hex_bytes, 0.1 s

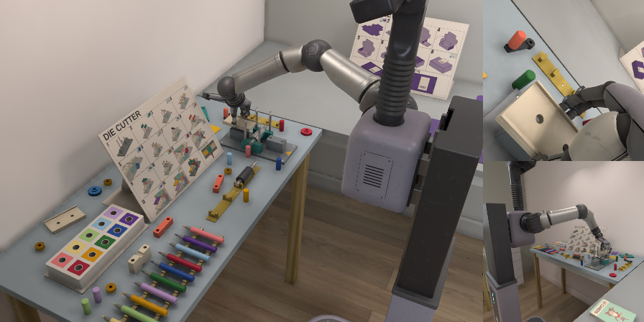R -5 923 1500, 0 100 0, 47 0 88, 51, tips 13 8 105, 20 72 105, 5 71 105, -8 36 47. Base. Camera 1007, 0 59 81, 100 0 0

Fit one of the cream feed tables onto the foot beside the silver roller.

8088028188097EC7FF8CA800800800800800800800800800800800800800800800
